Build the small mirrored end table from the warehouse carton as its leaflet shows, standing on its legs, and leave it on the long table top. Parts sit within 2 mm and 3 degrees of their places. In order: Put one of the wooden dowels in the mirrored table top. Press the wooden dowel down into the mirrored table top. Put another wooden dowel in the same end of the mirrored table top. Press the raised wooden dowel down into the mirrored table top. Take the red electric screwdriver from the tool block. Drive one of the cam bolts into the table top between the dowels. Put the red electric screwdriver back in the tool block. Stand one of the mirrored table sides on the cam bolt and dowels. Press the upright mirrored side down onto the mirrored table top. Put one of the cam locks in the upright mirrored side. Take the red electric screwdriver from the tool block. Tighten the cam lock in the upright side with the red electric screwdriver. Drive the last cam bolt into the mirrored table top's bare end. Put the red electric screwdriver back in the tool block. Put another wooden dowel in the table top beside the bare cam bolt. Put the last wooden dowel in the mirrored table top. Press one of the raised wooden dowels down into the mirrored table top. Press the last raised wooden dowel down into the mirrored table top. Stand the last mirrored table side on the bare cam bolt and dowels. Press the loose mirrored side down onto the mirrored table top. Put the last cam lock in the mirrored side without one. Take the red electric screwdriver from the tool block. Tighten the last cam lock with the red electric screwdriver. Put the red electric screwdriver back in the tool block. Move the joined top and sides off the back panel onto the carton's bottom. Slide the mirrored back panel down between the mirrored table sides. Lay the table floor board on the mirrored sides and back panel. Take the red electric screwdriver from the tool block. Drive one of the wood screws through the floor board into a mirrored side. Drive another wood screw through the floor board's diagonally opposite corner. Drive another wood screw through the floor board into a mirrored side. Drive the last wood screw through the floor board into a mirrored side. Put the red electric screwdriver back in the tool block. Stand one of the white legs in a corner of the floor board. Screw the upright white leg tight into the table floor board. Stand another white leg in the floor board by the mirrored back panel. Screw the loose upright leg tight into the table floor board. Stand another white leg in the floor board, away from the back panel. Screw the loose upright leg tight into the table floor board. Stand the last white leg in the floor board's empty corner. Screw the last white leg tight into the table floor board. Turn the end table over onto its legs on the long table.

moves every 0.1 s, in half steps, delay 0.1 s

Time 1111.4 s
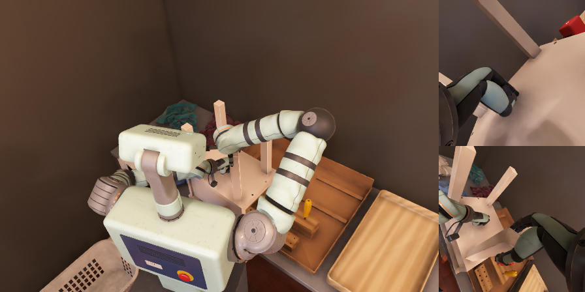C543 R491721469499600501527500596059t513504605i518575606m503575605e547645418 L486780508534590526430543443000t518463568i514458605m505463562e383743467

Li499496500
Li499496500
Rt500497500i500503500m500503500 L501498498i499496500
R499490497t500493500i500507500m500507500 L501492498i499496500
R499478497500498500500 L501484498i499496500
R498462499499496497500 L499470497i499497500
R496452498499494497500 L496458496502502501500i500501500
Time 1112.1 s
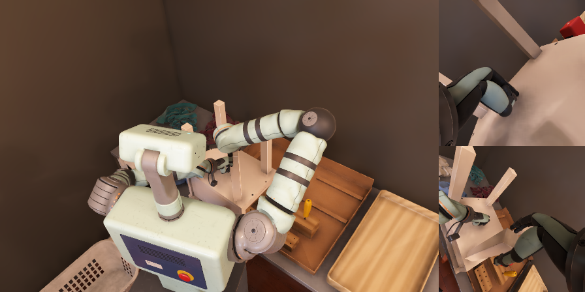C543 R491718470499600500526500597071t513498605i518581606m503581606e547643416 L486778508534591526430542443000t518463568i514458605m505463562e382741468

R495454497496484496500 L487450489509506500500i500502500
R490462497492472494500 L476446481519512498500
R488474496491460491500 L460446473530520497500
R487484496489450490500 L448446465539528497500
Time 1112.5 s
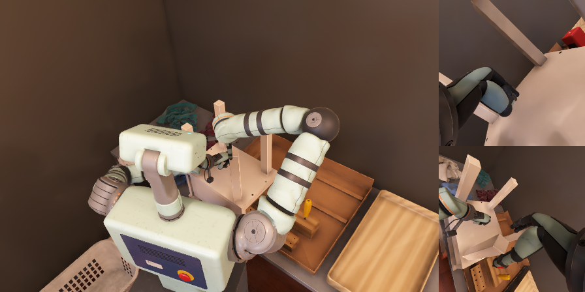C543 R490710470503600497514503599072t513497604i518582606m503582605e548642414 L483769506535588531427547450000t518463568i514460605m505463562e377738469

R487486496489446490500 L440448459545530495500
R486484497490444493500 L437448460545532495500
R488484496494444495500 L437448460545532495500
R493484496497442496500 L437448460546532496500
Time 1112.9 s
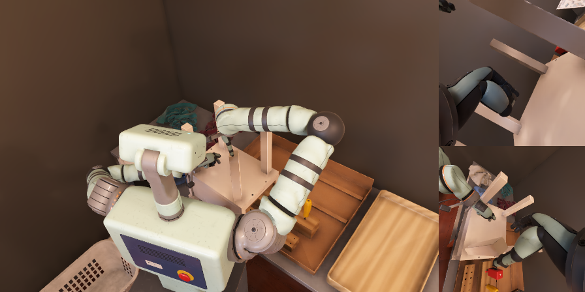C543 R487706469513599492469512594072t513497604i518582606m503582605e554648415 L469756498548572550421560488000t518463568i514460605m505463562e355731461

R496484496499442497500 L439448461546534496500
R496482496503444499500 L439450461546534496500
R496480498506444501500 L438450463547532494500
R500480500508444502500 L438450463547532494500
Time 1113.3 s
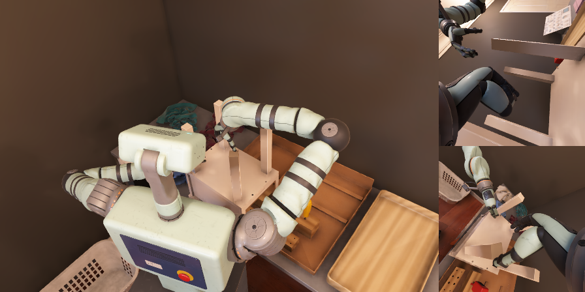C543 R485703469517599498436512576072t513497604i518582606m503582605e557654416 L457745490561554558424560524000t518463568i514459605m505463562e343726452

R502480501511444505500 L438450463546532496500
R505480503514446507500 L437448464546532496500
R509480504519448507500 L439448465547532494500
R513480506522448511500 L439448465547532494500
